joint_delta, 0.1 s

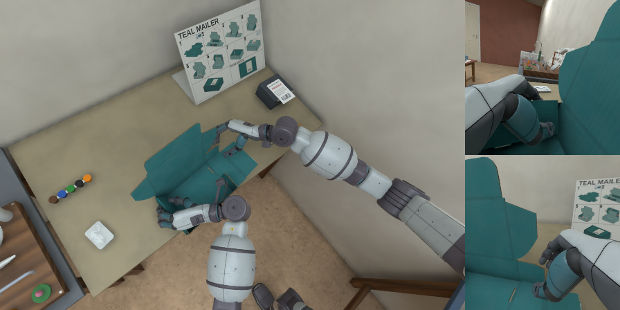R joints 31 37 -29 92 58 -41 24, 725 -182 66, 6 58 -81, 99 4 10, 44, tips 22 26 154, 30 90 154, 6 90 154. L joints 27 8 -44 91 -51 -102 138, 659 108 42, 71 22 -67, 9 -97 -23, 24, tips 30 -34 152, 30 -80 154, 6 -77 153. Torso joints 550. Base. Camera 456 173 950, 22 -37 -90, -62 -76 16

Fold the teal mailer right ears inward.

R476489500523450505533501t500500500i500500500 L502499501492502501500485t495474492i500520493m501506497 B500500500
